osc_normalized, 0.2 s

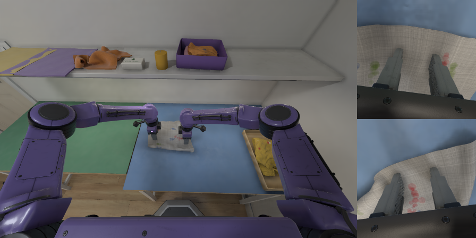R 507 -46 14, 0 0 -100, -100 0 0, 42. L 538 148 14, -1 0 -100, 100 0 -1, 42. Base. Head 0 50. Camera 126 0 661, 64 0 -77, 0 -100 0

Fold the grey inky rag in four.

[0.043, -0.001, 0.000, 0.000, 0.000, 0.000, 0.10, 0.043, -0.001, 0.000, 0.000, 0.000, 0.000, 0.11, 0.000, 0.000, 0.000, 0.000, 0.000]
